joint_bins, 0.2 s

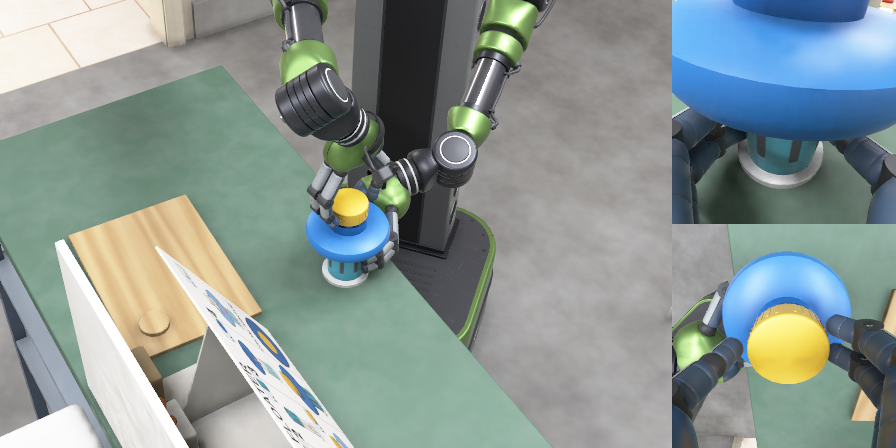R joints -24 48 43 36 -110 66, 614 86 1046, 0 0 -100, 82 -57 0, 61, tips 0 -40 145, 12 39 147, -12 39 147. L joints -5 -2 71 98 -45 -12, 608 85 934, 96 -17 -23, -17 -99 0, 49, tips 0 34 145, 12 -32 146, -12 -32 146. Torso joints 783. Base. Camera 1685 398 2145, -67 -21 -72, -32 95 3

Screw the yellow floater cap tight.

129 126 132 130 129 133 115 128 131 128 128 124 128 128 124 128 128 128 128 128 128 128 69 128 128 128 128 128 128 128 128 128 128 128 128 128
